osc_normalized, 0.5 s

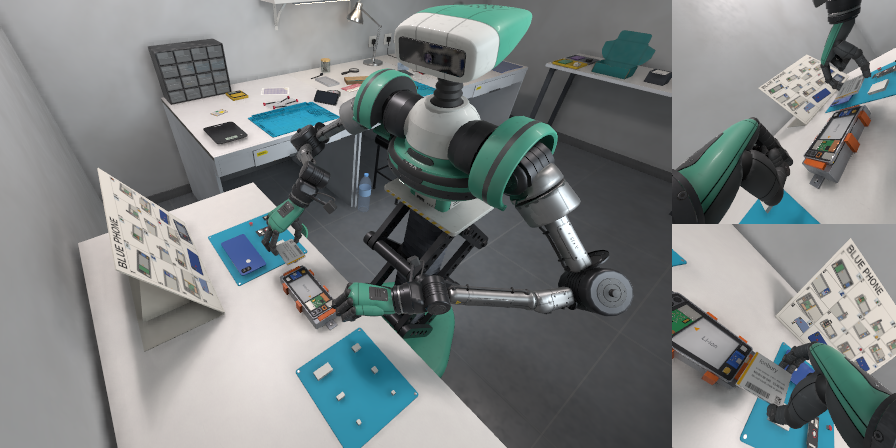R 442 -136 879, 0 -8 -100, 100 0 0, 54, tips 15 12 124, 24 81 125, 6 81 125, -10 42 56, -22 42 51. L 446 129 879, 45 -36 -82, -63 52 -58, 0, tips 21 -44 80, 18 -46 124, 6 -44 74, -10 -40 66, -23 -39 60. Base. Camera 719 471 1527, -45 -60 -66, -81 59 2

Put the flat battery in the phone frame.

[0.113, 0.571, -0.066, -0.145, -0.009, -0.009, 0.17, 0.000, 0.000, 0.000, 0.000, 0.000, 0.000, 0.000, 0.000, 0.000, 0.000, 0.000, 0.000, 0.000, 0.000, 0.000, 0.000, 0.000, 0.000, 0.000, 0.000, 0.000, 1.00, 0.000, 0.000, 0.000, 0.000, 0.000, 0.000, 0.000, 0.000, 0.000, 0.000, 0.000, 0.000, 0.000, 0.000, 0.000, 0.000, 0.000, 0.000]
